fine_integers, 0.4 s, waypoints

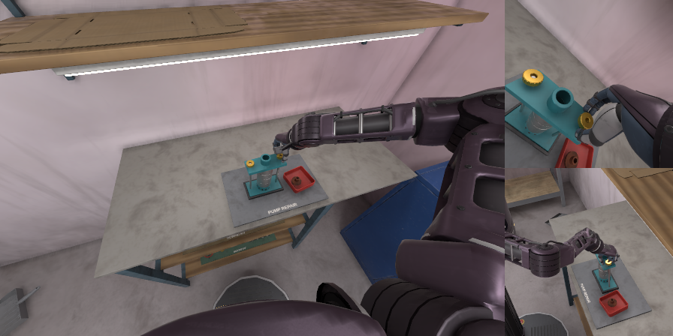R 510 -157 1092, -1 0 -100, 98 19 -1, 32, tips 13 17 104, 20 61 105, 5 62 105, -9 34 55, -19 34 49. Base. Head -7 52. Camera 126 -13 1525, 62 -7 -78, -12 -99 0
51047,-15719,109205,-19915,-24243,115,3155,1256,1717,10412,1962,6100,10521,530,6163,10508,-851,3389,5471,-1853,3372,4866,0,0,0,-1219,9005

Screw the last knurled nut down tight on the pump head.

51222,-15807,109173,-11659,-29119,40,3134,1266,1640,10420,1971,6150,10523,483,6189,10448,-851,3387,5547,-1841,3369,4900,-6,-3,-3,-1216,9006
